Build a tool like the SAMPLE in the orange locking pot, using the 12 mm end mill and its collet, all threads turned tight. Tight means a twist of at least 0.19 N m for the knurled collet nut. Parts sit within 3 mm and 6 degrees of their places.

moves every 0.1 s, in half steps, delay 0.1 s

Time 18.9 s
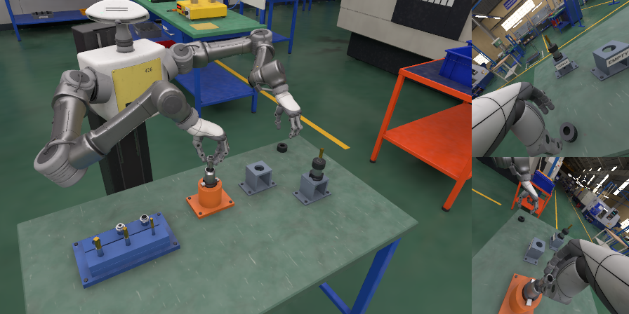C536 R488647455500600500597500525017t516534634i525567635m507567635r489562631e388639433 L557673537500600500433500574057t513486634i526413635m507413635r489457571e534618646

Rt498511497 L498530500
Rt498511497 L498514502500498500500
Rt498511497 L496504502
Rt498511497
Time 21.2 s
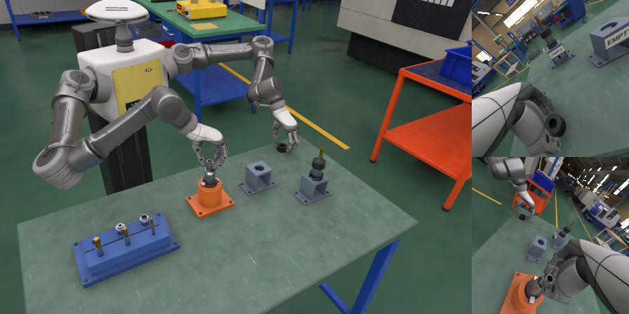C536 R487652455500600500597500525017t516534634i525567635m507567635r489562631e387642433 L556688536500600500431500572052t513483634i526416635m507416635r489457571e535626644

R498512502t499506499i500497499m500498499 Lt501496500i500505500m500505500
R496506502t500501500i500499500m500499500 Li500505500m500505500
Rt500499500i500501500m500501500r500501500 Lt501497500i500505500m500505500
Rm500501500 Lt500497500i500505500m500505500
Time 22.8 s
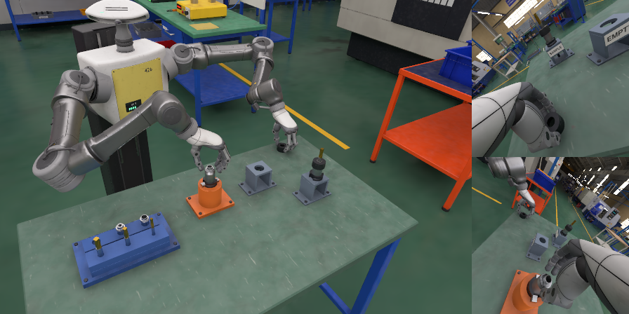C536 R487655455500600500597500525034t515526634i525576636m507576635r489576631e386644433 L556689536500600500431500572033t514476634i526426635m506426635r489456565e535626644

Lt501479495
Lt501479495r500499498
Lt501479495
R496486498 L496486500t501479495r500499499
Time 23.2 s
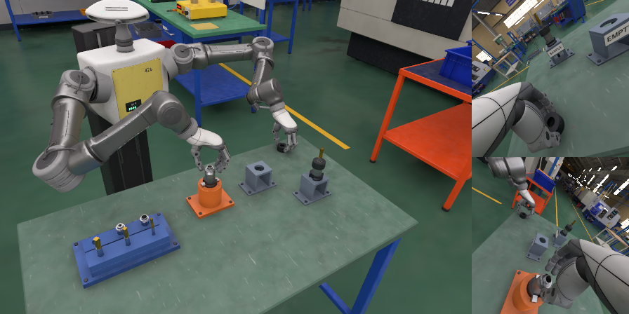C536 R487655455500600500597500525034t515526634i525576636m507576635r489576631e386644433 L556689536500600500431500572033t514476634i526426635m506426635r489455561e535626644

R492464495 L494466498500496500500t501479495r500499499
R477456480t500503500i500496500m500497500r500496500 L489444491500492500500t501479495
R455464454t501504500i500494500m500495500r500495500 L479428480500488500500t501479495
R437478433t501504500r500495500 L470420468500486498500t501479495
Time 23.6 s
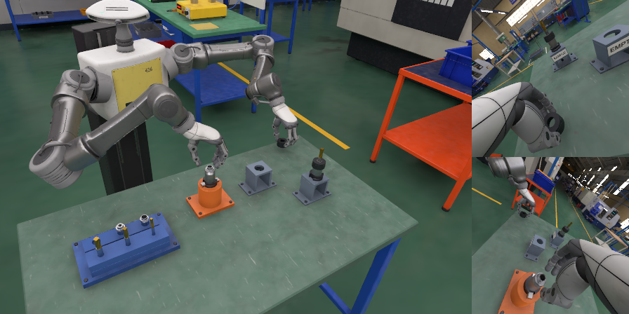C536 R484648451500600500597500525031t515527634i525574636m507575635r489575631e385641432 L555681535500600500428500569034t514476634i526426635m506426635r489454560e536624644

R430496424t499500500i500499500m499500500r500497500 L463420457502484498500t500479495e516474443
R428508422t500504499i500497499m500499500 L458422453502484500500t500479495e516472427
R428510422t500499500i500499500m500499500 L456424450500482500500t500479495e514474423
R428510422i500499500m501500500 L456424450500482500500t500479495
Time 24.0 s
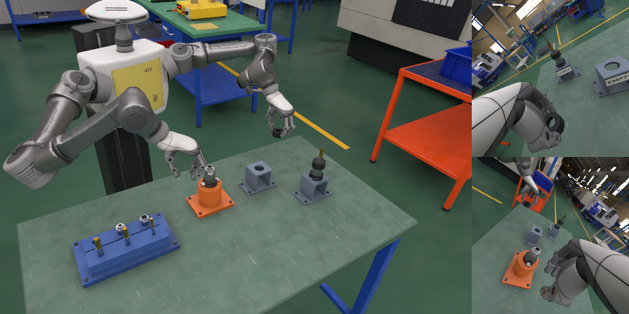C536 R471647437501600500597500525026t515529634i525570635m506572635r489571631e371639430 L548666527500600500421500561034t514476634i526426635m506426635r489454560e538618633

R428508424t500503500i500498500m500499500 L458424453500484500500t500479495
R428510424t501509498i499495498m500498499 L457424455500484500500t500479495
R428510424t501513497i499493498m500496499 L459428455500484500500t500479495
R430510424t500499501i500503500m500499500 L465436459500486500500t500479495
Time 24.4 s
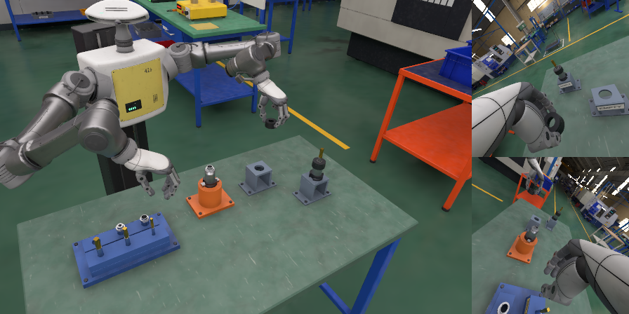C536 R453650417501600500597499525016t516535633i524566634m507570635r489570631e356639430 L538647515500600500413500549033t514476634i526426635m506426635r489454560e540611616

R430510424t499494502 L470446468500488500500t500479495
R437526433 L478458476500490500500t500479495
R450550448i500502501 L483470485500494500500t500479495
R468566467 L490482493t499479495
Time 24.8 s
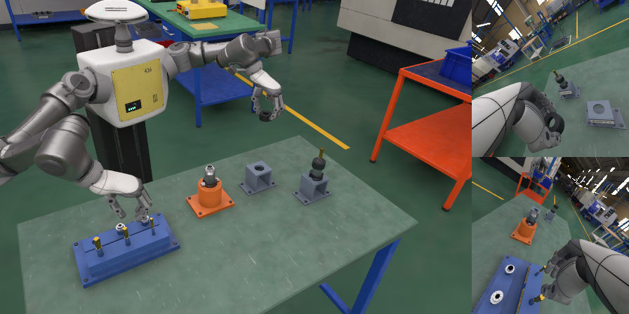C536 R439655401501600500597499525021t516532634i525570635m507570635r489570631e347639431 L532637508500600500409500541033t514476634i526426635m506426635r489454560e539605603

R487566487 L496492500500498500500t499479495
R498556500 Lt499479495
R500540504 L502500504t499479495m500510497
R500522504 Lt499478495
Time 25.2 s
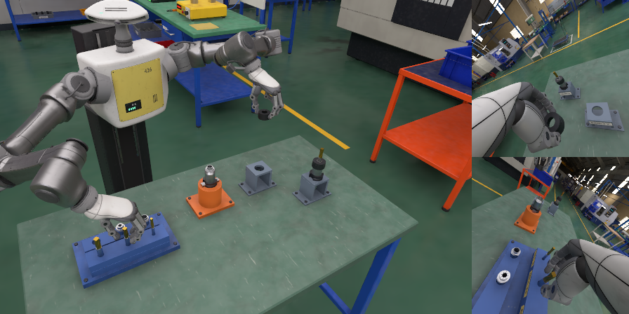C536 R436668397500600500597500525022t515532634i525570636m507570635r489570631e343645433 L531636507500600500408500540034t514476634i526426635m506426635r489454560e538604600

R500508504 Lt499478495
Lt499478495
Lt499479494
Lt499479494
Lt499479494
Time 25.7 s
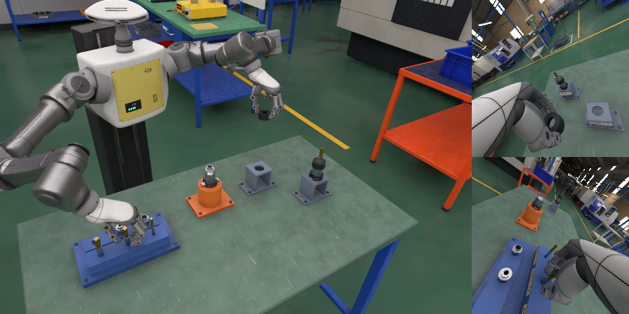C536 R436671397500600500597500525022t515532634i525570636m507570635r489570631e342647433 L531636507500600500408500540034t514476634i526426635m506426635r489454560e538604600

Lt499479494
Lt498479495i499511498
Lt498479495
Lt498479495
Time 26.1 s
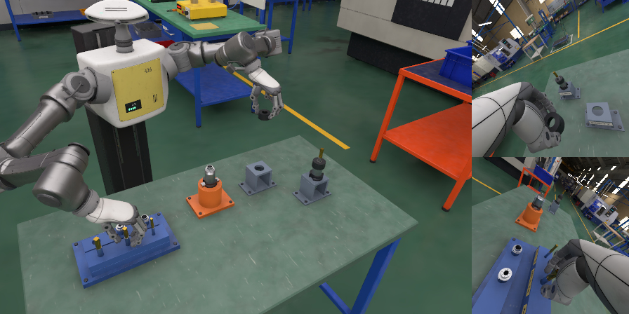C536 R436671398500600500597500525022t515532634i525570636m507570635r489570631e342647433 L531636507500600500408500540033t514476634i526426636m506426635r489454560e538604600

Lt498479494
R502496506 L502498504t498478494i498511497
L502498506t498478494
Lt498479495
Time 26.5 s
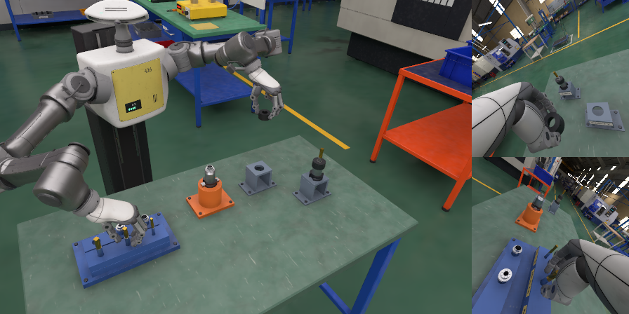C536 R436671398500600500597500525022t515532634i525570636m507570635r489570631e342647433 L531636507500600500408500540033t514476634i526426636m506426635r489454560e538604600

Lt498479495
Lt498479495
Rt500502500i500498500m500499500r500498500 Lt498478494
Rt501505500i500494500m500496500r500495500 Lt498478494
Rr500495500 Lt498478494
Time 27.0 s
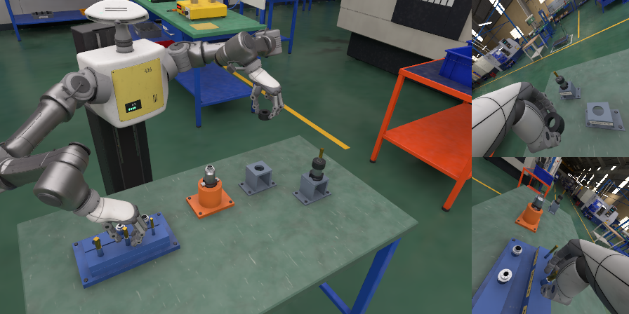C536 R436671398500600500597500525021t515532634i525570636m507570635r489570631e342647433 L532636507500600500408500540033t514476634i526426636m506426635r489454560e538604601

R500496502t501505500i500494500m500496500r500495500 Lt498478494
Rt501504500i500494500m500496500r500495500 Lt498478494
Rt501504500i500494500m500496500r500495500 Lt498478494
Rt501504500i500494499m500495500r500495500 Lt497478494
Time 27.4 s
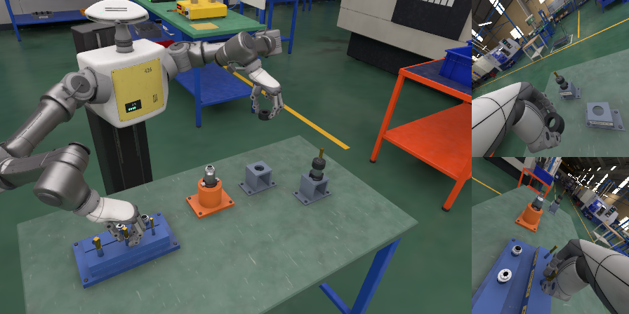C536 R436671398500600500597500525008t516538634i525562636m507564635r489563631e342647433 L532636507500600500408500540033t514476634i526426636m506426635r489454560e538604601

Rt500499500i500499499m500495500r500495500 Lt497478494
Rm500495500r500495500 Lt497478494
Rt500504499i499497499m500500499r500495500 Lt497478494
R500496504t501510497i499494499 Lt497478494
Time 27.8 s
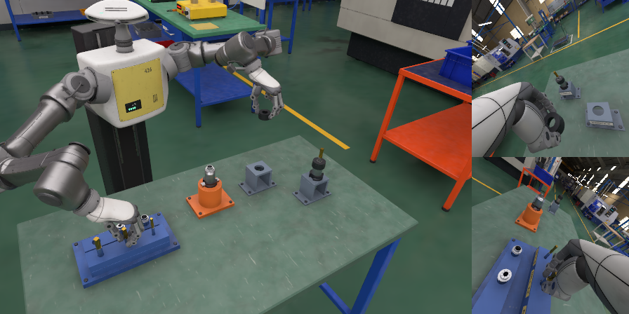C536 R436671398500600500597500525006t516537635i525560635m507559636r489557632e343647433 L532636507500600500408500540033t514476634i526426636m506426635r489454560e538604601

R500492504t501511497 Lt497478494m501510497
R500484502t501510497i499494498m500498499 Lt497478494
R500466502t501509497 Lt497478494
R498446504t501508498 Lt497478494
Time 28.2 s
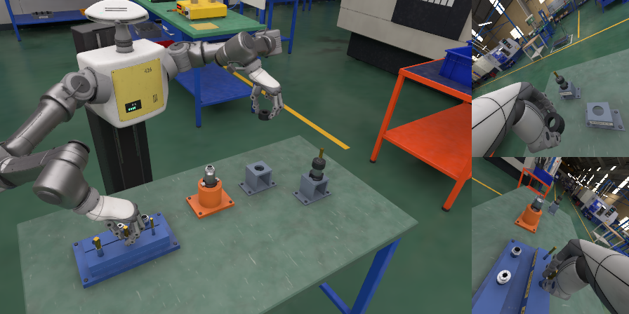C536 R436670398500600500597500525004t517540634i525559636m507562635r489554632e343646433 L532636507500600500408500540034t514476634i526426636m507426636r489454560e538604601

R498420504t501509498i499493498 Lt497478494
R502400504t501510497i499493497m500497499e525446488 Lt497478494
R511394515t501511496i498492497m500496499e531446488 Lt497478494
R524404530t501511496 Lt497478494
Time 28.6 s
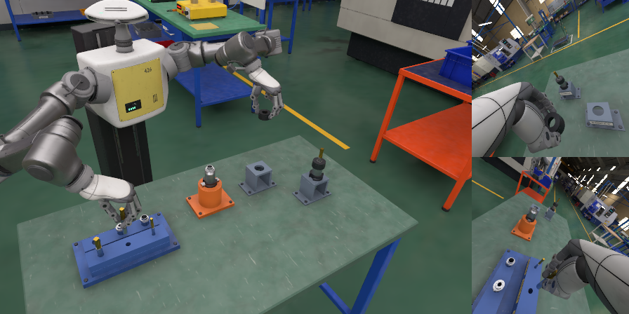C536 R437651398500600500597500525002t517541634i525558635m507562635r489554632e345638431 L531636507500600500408500540034t514476634i526426636m508426636r489454560e538604601

R544438554t501511496i498492497m499495498 Lt497478494
R564472575t501511496 Lt497478494
R574490584t501511497 Lt497478494
R574496586t501511496 Lt497478494
